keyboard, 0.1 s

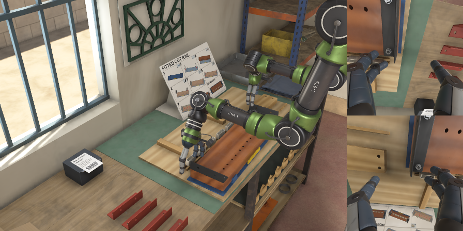R 376 900 1564, 1 100 -1, -43 -1 -90, 103, tips 0 -65 146, 12 60 147, -12 50 147. L 50 900 1084, -1 100 -1, -56 -1 -83, 102, tips 0 65 146, 12 -63 147, -12 -45 147. Base. Camera 1033, -1 54 84, 100 2 0

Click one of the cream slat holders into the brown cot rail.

R> a16 f4 s15 k1 q7 l1 x14 thumb 0 5 0 index 0 -5 0 L> f4 w9 k1 e7 x18 thumb 0 -5 0 index 0 4 0 middle 0 4 0
